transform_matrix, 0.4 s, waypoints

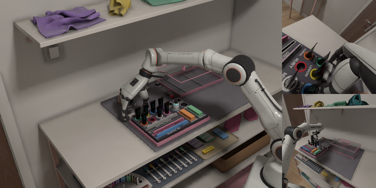R 750 37 38, 1 0 -100, 47 88 0, 55, tips 21 14 176, 21 119 178, 9 62 105, -14 57 94, -31 56 85. Base. Camera 47 1097 931, 45 -72 -52, -86 -51 -5
matrix: -0.885 0.466 0.005 0.750 0.466 0.885 0.001 0.037 -0.004 0.003 -1.000 0.038; gripper: 0.055; thumb: 0.021 0.014 0.176; index: 0.021 0.119 0.178; middle: 0.009 0.062 0.105; ring: -0.014 0.057 0.094; little: -0.031 0.056 0.085
base: 0.000 0.000 0.000

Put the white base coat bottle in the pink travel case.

gripper: 0.044; thumb: 0.021 0.022 0.176; index: 0.022 0.110 0.178; ring: -0.014 0.058 0.093; little: -0.030 0.056 0.084
